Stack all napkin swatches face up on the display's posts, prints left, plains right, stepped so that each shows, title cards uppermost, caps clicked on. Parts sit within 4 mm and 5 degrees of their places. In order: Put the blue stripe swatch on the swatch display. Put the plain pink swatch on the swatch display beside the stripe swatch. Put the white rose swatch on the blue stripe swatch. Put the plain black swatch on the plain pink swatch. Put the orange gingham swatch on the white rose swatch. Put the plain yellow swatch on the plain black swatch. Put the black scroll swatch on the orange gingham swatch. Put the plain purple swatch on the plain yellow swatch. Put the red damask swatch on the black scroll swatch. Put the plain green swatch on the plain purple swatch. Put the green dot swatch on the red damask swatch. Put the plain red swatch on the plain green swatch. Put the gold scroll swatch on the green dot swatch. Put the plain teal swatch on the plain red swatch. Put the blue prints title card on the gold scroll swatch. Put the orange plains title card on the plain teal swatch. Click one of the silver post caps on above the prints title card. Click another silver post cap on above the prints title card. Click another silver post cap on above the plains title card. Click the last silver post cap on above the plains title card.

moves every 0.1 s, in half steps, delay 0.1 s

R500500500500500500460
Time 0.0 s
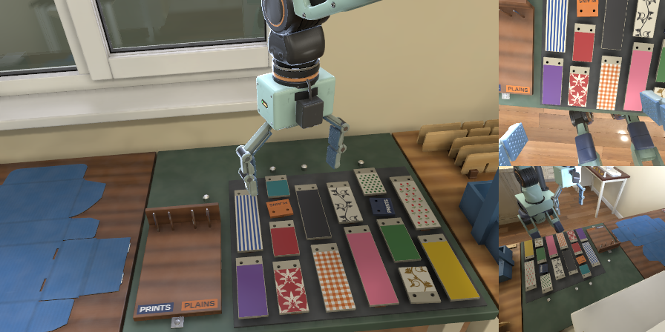C539 R514612375500600500591500540138e555512304

R495510510500502500460
R487524527500504500460
R479544548500508500460
R472558565500512500460
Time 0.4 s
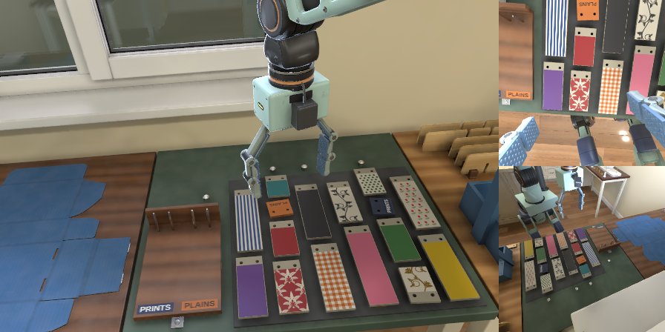C539 R512616379500600500592500538108e553513307

R469566575501514502467
R467568577503514501500
R467568577503514501500
R466568578501512502500
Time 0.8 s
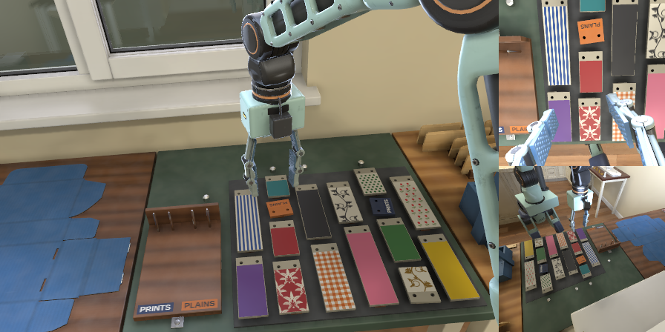C539 R505630395500600499596500528068e543520324

R467568575501512502500
R469568575503514501500
R469568575503514501500
R467568577503514501500
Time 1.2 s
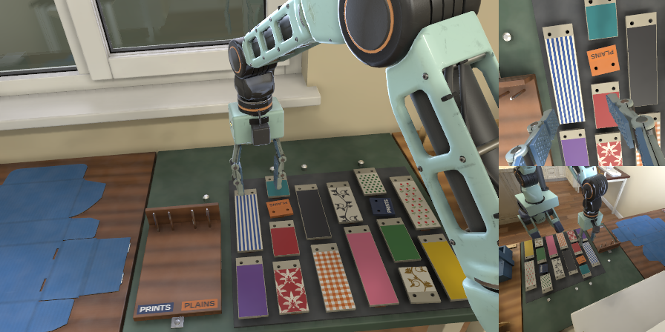C539 R498645412500600499598500519068e534533340

R467566577503514501500
R468566573503512501500
R476558558503510501500
R485544538503506501500
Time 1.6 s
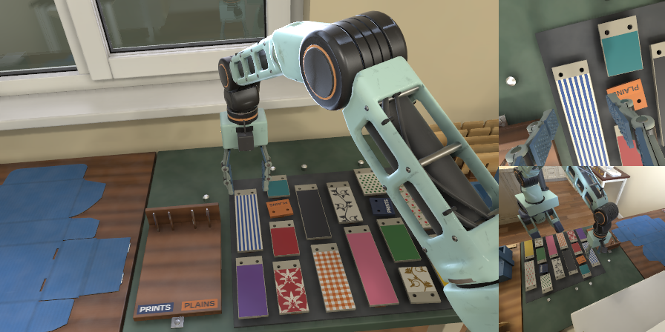C539 R491660428501600499600499509068e526552355

R491524519
R496510508503502501500
hold
R500498500
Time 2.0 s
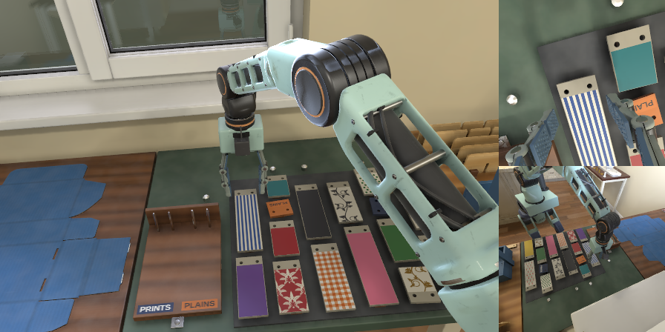C539 R490665432500600500600500507068e524560359

hold
hold
R500524500
R500544500
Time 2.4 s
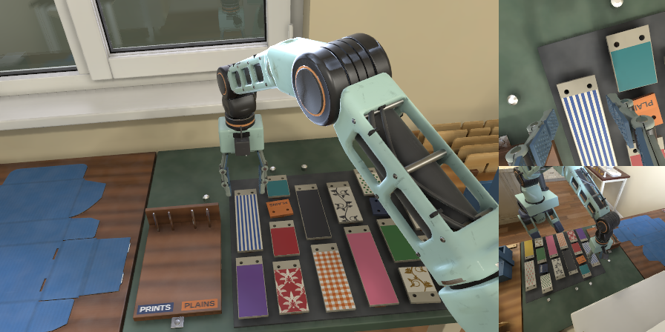C539 R490665432500600500600500507068e524560359

R500538500
R499516503
R500504500
hold
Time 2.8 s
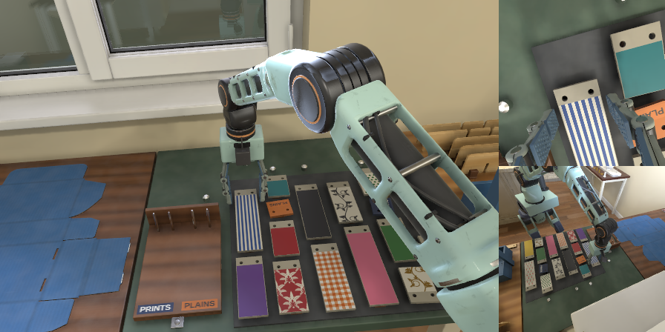C539 R490672432500600500600500507068e524564360

hold
R500500500500500500478
hold
R500500500
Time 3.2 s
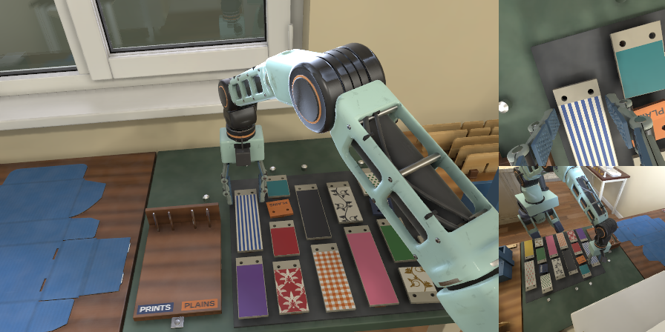C539 R490672432500600500600500507061e524563360

hold
hold
hold
R500496500
R497474499
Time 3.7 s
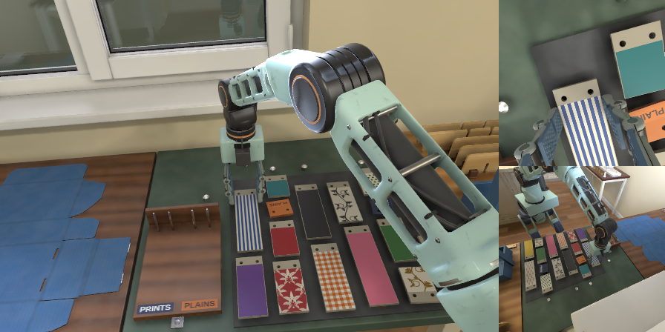C539 R490672432500600500600500507055e524564360

R494450494
R477428480
R458424465
R438442450
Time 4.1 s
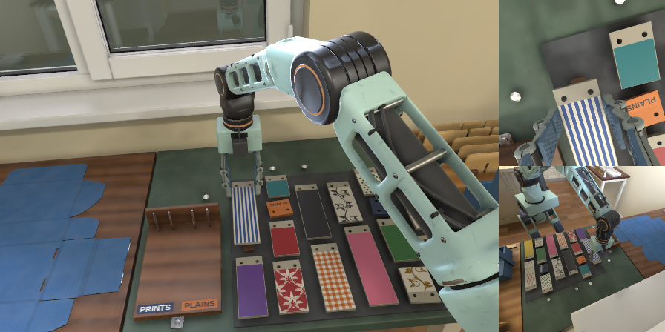C539 R488662430500600500600500507055e524558357

R425468440
R417488434
R416496432
R414498433
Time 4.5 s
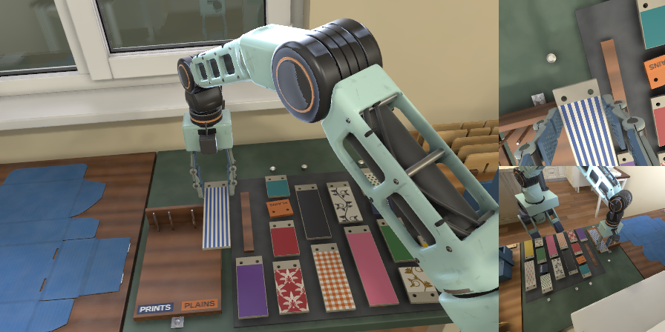C539 R472654417500600500600500507055e517552349

R417498434
R417500434
R422504438
R443508453
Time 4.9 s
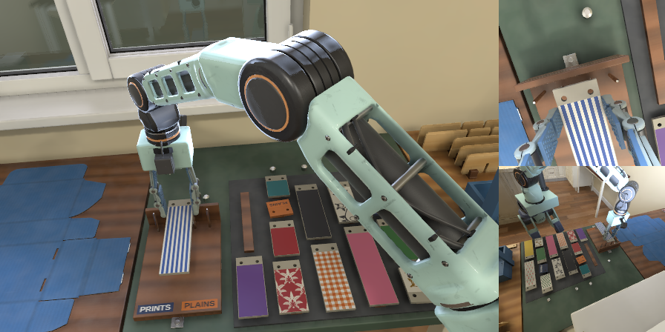C539 R453653403500600500600500507055e509553341

R463512470
R482506489
R495502497
hold
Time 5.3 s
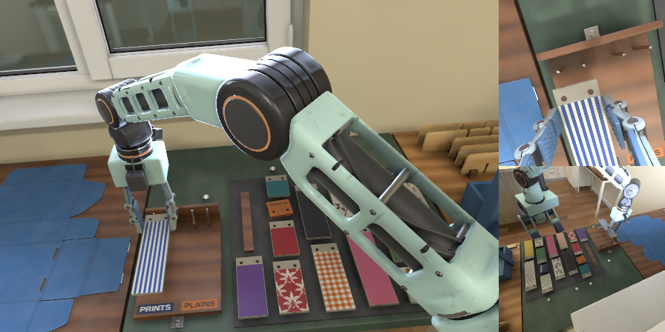C539 R444655395500600500600500507055e504556338

hold
R498502515
R499504532
R499506538
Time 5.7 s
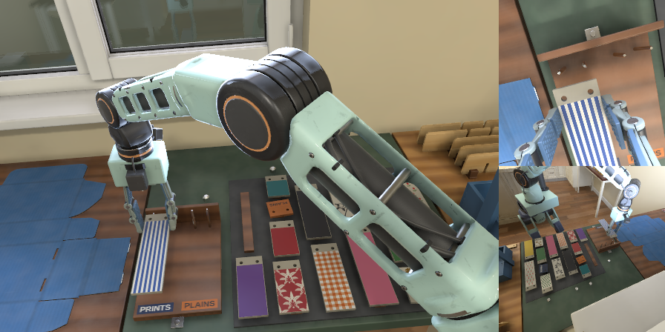C539 R444655396500600500600500507055e504557339

R500504534
R500502521
R500500506500502500500
R498498501
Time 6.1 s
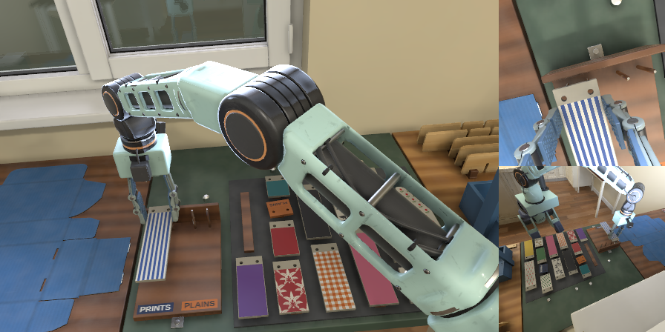C539 R444656403500600500600500507055e504563343

hold
hold
hold
R500502500
R500504500
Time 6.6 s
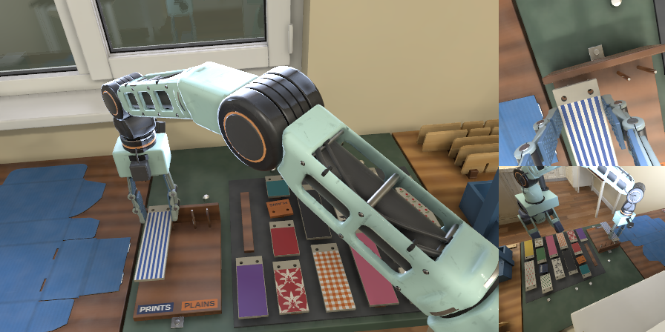C539 R443656403500600500600500506055e503563343

R500508500
R500510500
R500512500
hold
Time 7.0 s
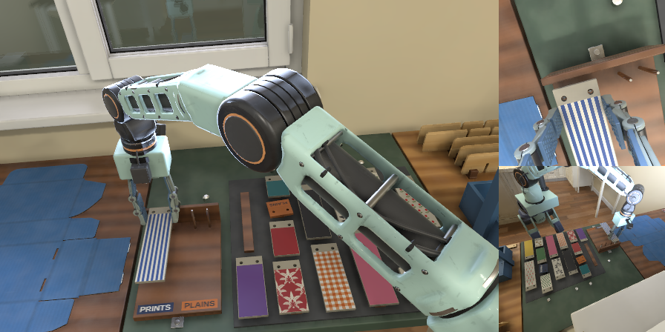C539 R443658403500600500600500506055e503564343

hold
hold
hold
R500518500
R500538500
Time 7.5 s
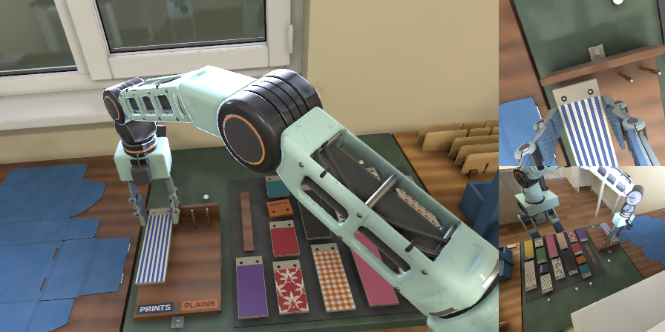C539 R443659403500600500600500506055e503564343

R500552500
R500550500
R500538500
R498522501501500502513
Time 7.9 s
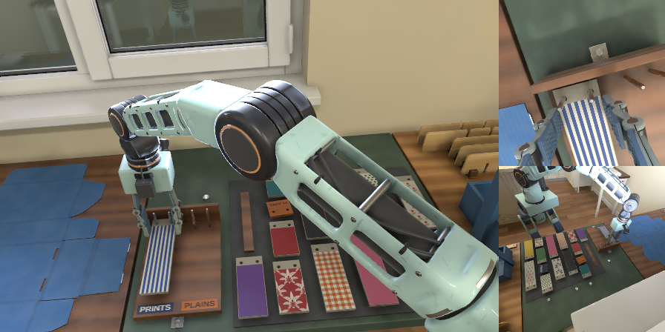C539 R444669403500600500600500506055e502568345

R500508500
hold
hold
R500496500
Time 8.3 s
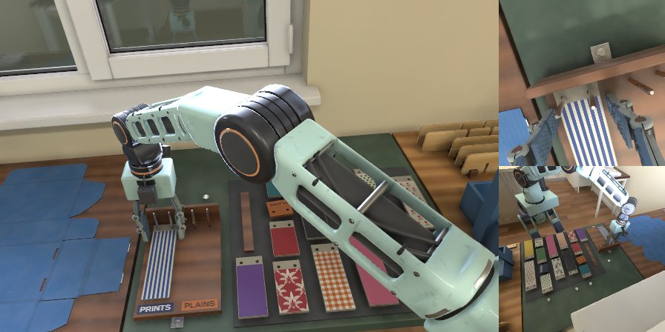C539 R443671403500600500600500506068e502569345

R500474500
R500444500
R502416499
R508404500
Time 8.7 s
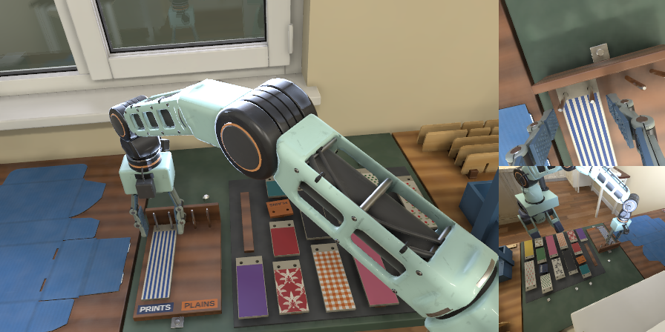C539 R443665403499600500600501506068e502566344

R537424497
R570460495499500498500
R593490496
R603508495
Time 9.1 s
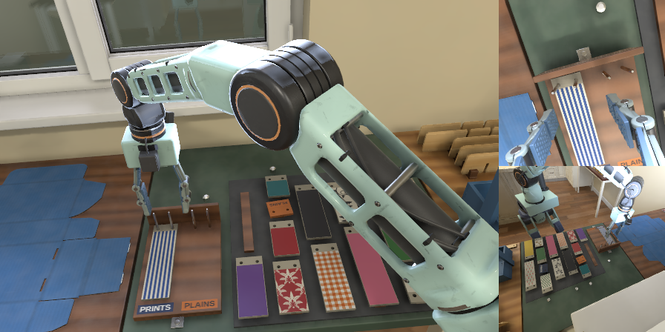C539 R451650403500600500600500506068e509553341

R606518492
R606518492
R609516493
R610516495
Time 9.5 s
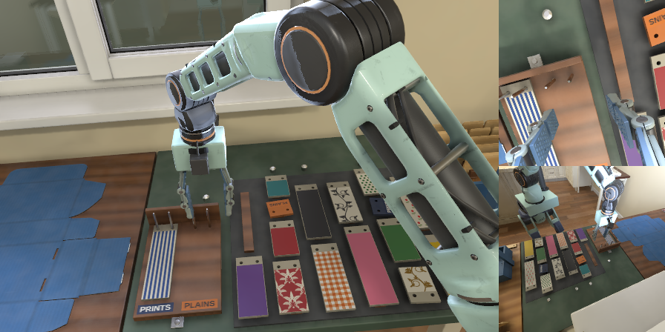C539 R475653401499600500600501506068e521540339

R608518496
R607518494
R607518494
R607516494
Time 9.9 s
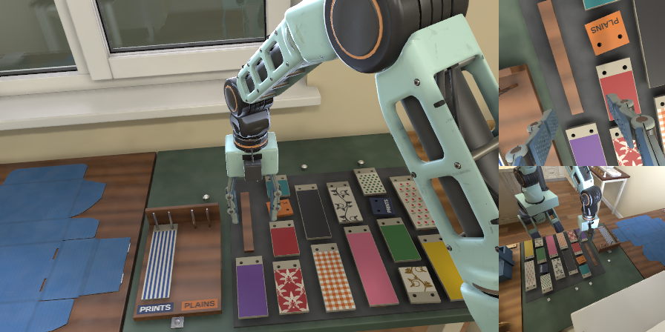C539 R499656400499600500600501506068e532533338

R610516495
R608516496
R607518494
R609518493
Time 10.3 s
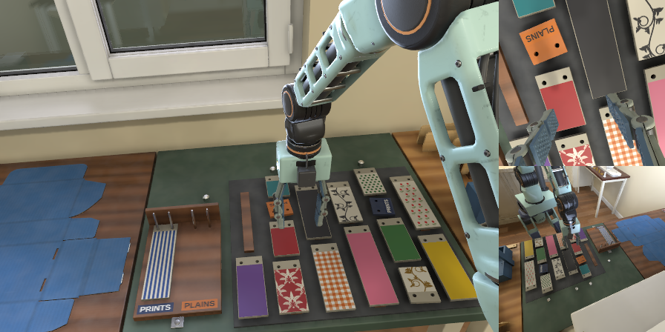C539 R523660398499600500600501506068e542529338

R607518494
R599518496
R577520497
R551520497
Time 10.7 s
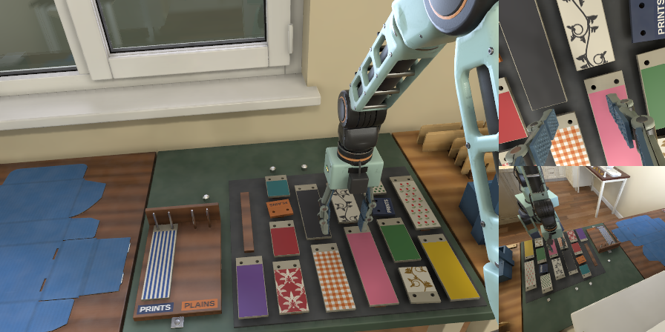C539 R546664397499600500600501506068e552527340

R523512499
hold
hold
hold
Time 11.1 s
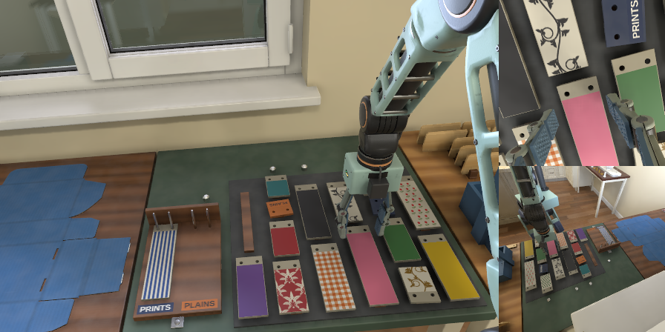C539 R553667397499600500600501506068e555528342

R502516499502500499500
R502530499
R502528499
R501514502
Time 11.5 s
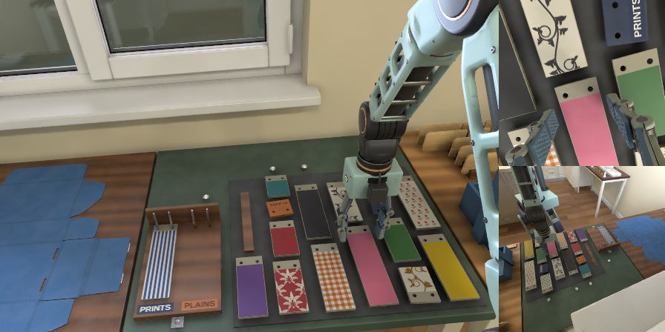C539 R553670396500600500600500506068e555530343

R500504500
hold
R500500500500498500478
hold
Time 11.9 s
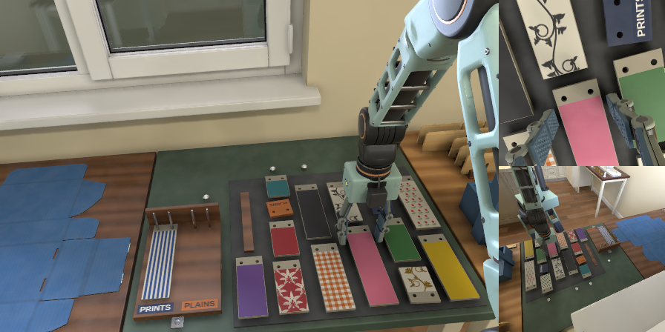C539 R553672396500600500600500506068e555530345

hold
hold
hold
hold
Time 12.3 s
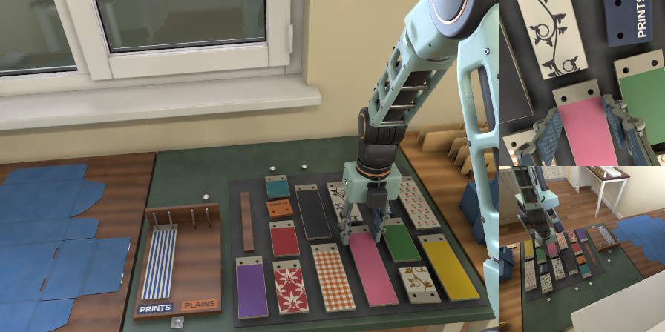C539 R553672396500600500600500507055e555531345

R500496500
R497476499
R492454500
R473432502
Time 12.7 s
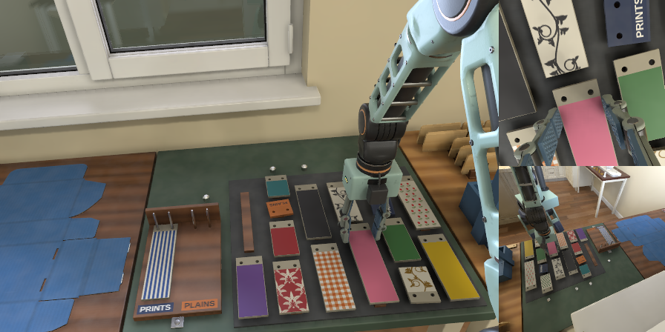C539 R553669396500600500600500507055e555529343

R453424504
R428442506
R408468508
R400488508
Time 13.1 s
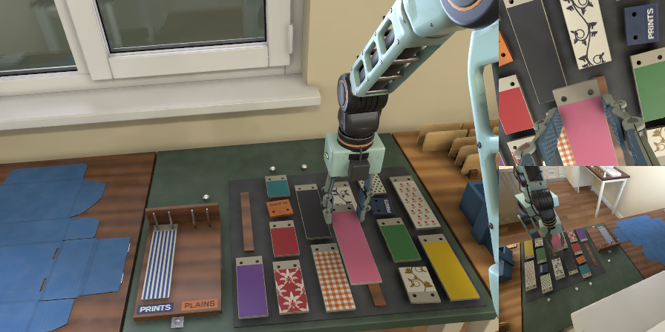C539 R540655398500600501600500507055e552524335

R398496509
R399500511
R398502509
R398502509
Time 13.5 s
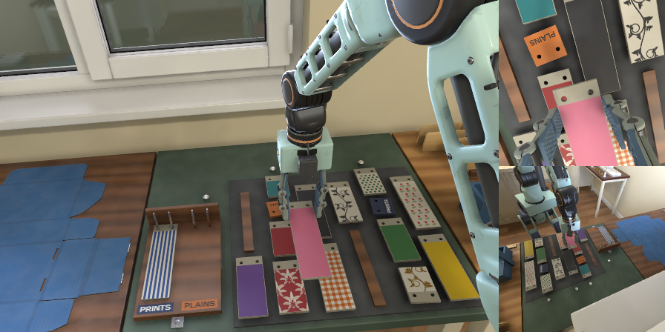C539 R518654400500600500600500507055e542527336

R398500509
R398500509
R398500509
R396500509
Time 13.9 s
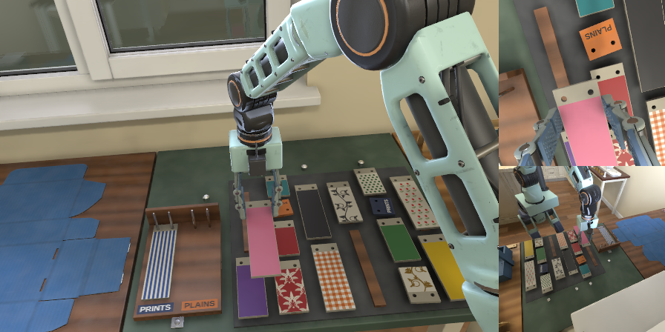C539 R495654402501600500600499507055e531533338

R398500509
R402502509
R409504510499498503500
R433510506
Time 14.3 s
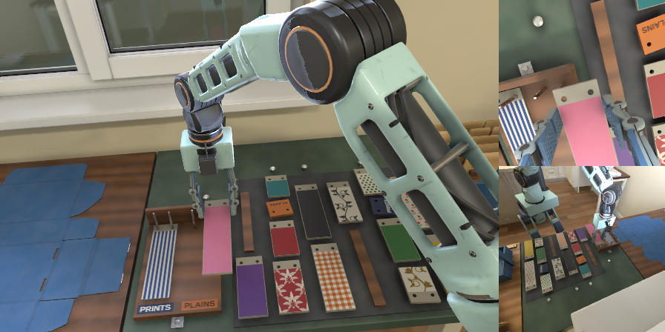C539 R473655404501600500600499507055e520542341

R458512505501500502500
R480508502
hold
hold
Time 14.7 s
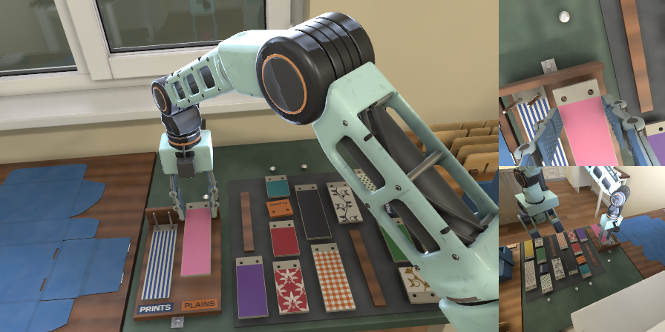C539 R465657405500600500600500507055e515549343

hold
hold
R500502500
R500504500
R500508500
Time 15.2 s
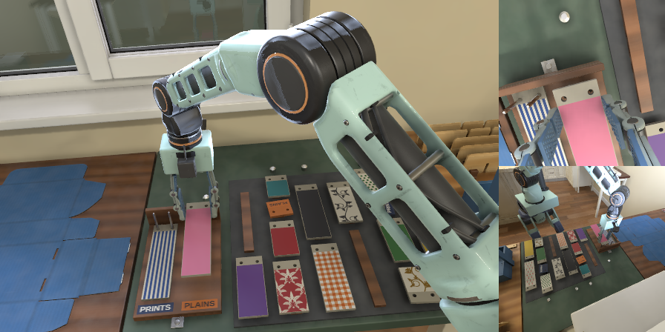C539 R465657405500600500600500508055e515549343

R502510499
R502510499
R500506500
hold
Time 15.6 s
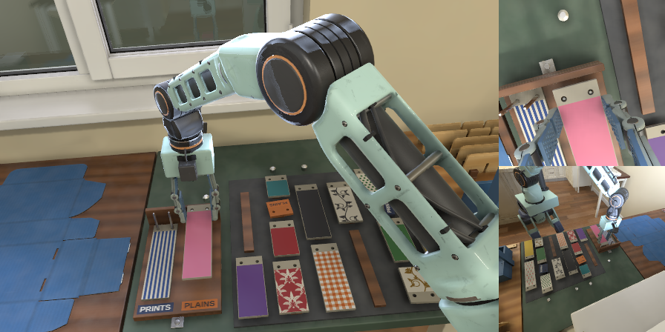C539 R465659405500600500600500508055e514549343

hold
hold
R500518500
R500538500
R500550500
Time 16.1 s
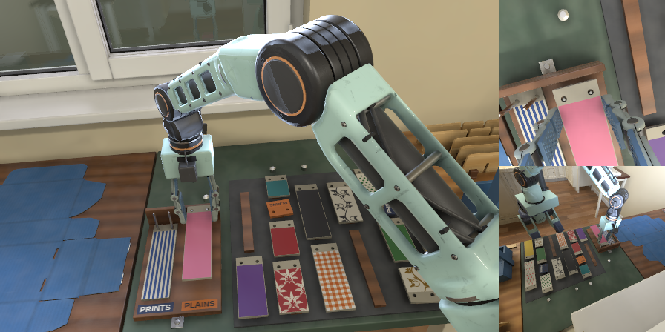C539 R465660405500600500600500507055e514550344

R500550500
R500538500
R500522500500500500513
R500508500
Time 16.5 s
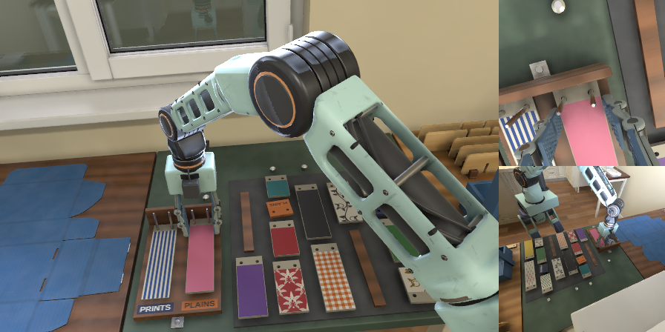C539 R465671405500600500600500508055e512555346

hold
hold
R500496500
R500474500
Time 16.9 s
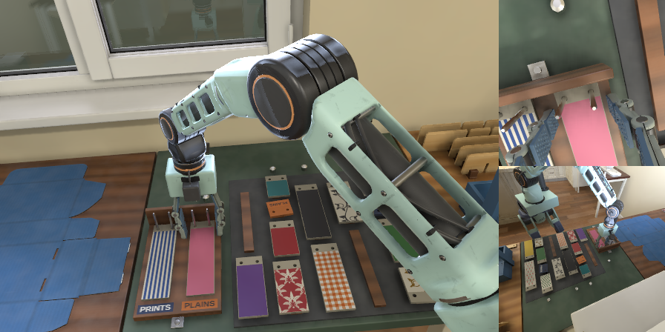C539 R465672405500600500600500508068e512555346

R500446500
R503416501
R509402501
R531410507
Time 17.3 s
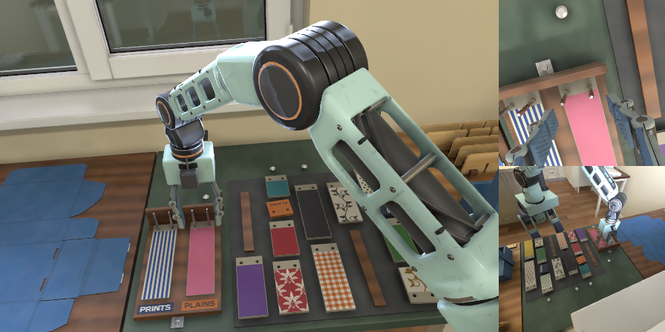C539 R465660405500600500600500508068e514550344

R557430516
R581468523
R594500527
R601518529
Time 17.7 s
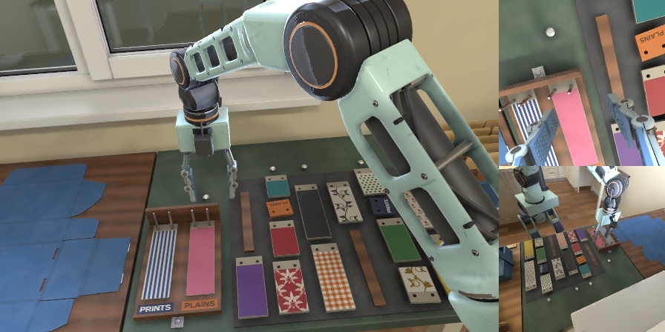C539 R477645408500600500600500507068e523540341

R603518529
R603518529
R603518529
R601518529
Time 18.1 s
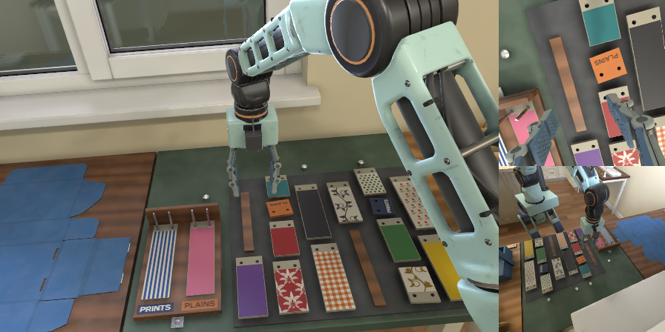C539 R499649414499600500600501507068e532537344

R601516529
R603516529
R603518529
R601518529
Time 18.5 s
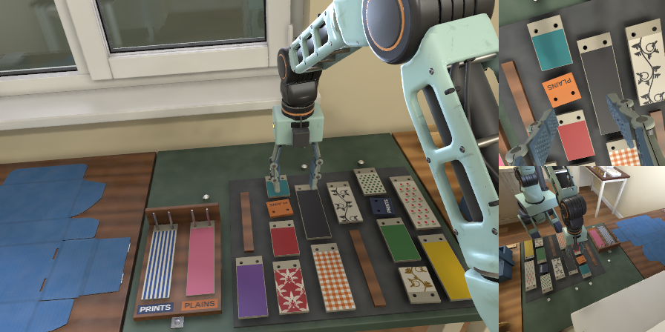C539 R522653420500600500600501507068e542537348

R601518529
R603518529
R603518529
R601516529
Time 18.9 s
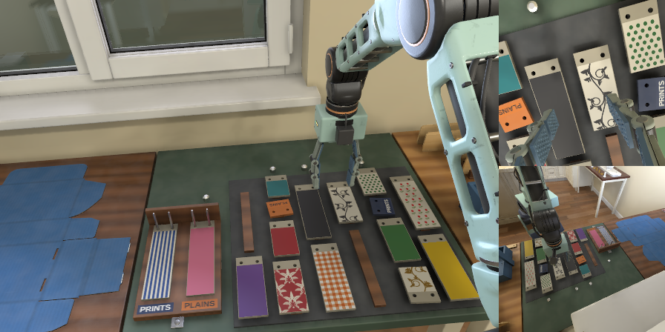C539 R545657427500600499600500508068e552539353

R603516529
R603518529
R601518529
R601518529
